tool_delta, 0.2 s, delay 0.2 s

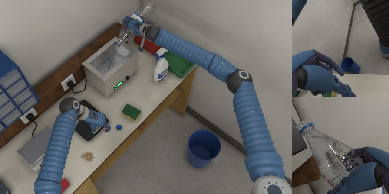R -63 1228 1160, -8 83 56, -80 -38 46, 85, tips 15 -4 145, 22 100 140, 6 91 143, -10 97 138. L -220 1296 572, 0 100 0, -100 0 1, 33, tips 15 -7 144, 15 -75 143, 6 -35 79, -9 -32 70. Camera 2272, 0 86 51, 100 -1 0

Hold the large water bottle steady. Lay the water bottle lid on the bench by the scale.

R499502495501497498485t501533502i500480502m500485497r500494500 L500500500500500500499t499500500i500500500m500501501r500500500
